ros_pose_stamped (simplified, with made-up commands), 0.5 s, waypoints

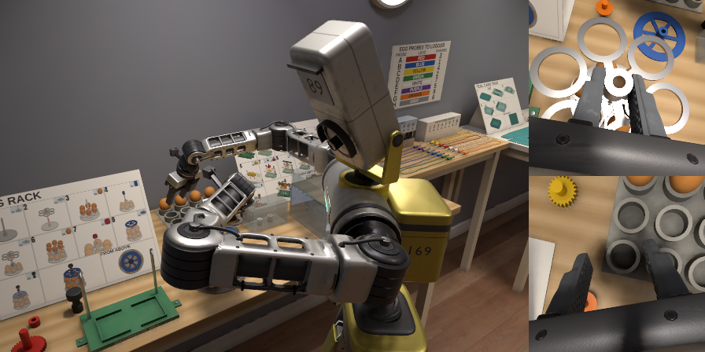R 569 -406 999, 41 -24 -88, -51 -86 0, 51. L 391 -135 1084, 41 -58 -70, -82 -57 0, 23. Base. Camera 197 770 1617, 6 -91 -41, -100 -7 0
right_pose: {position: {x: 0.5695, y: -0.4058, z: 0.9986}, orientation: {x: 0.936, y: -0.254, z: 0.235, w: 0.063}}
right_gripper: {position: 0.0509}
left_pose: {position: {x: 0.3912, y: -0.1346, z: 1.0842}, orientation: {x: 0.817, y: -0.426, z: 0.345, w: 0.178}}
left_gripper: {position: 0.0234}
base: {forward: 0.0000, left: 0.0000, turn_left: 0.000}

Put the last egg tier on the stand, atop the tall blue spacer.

right_pose: {position: {x: 0.5693, y: -0.4054, z: 0.9989}, orientation: {x: 0.936, y: -0.254, z: 0.235, w: 0.063}}
left_pose: {position: {x: 0.3911, y: -0.1589, z: 1.0658}, orientation: {x: 0.817, y: -0.424, z: 0.347, w: 0.183}}
left_gripper: {position: 0.0000}
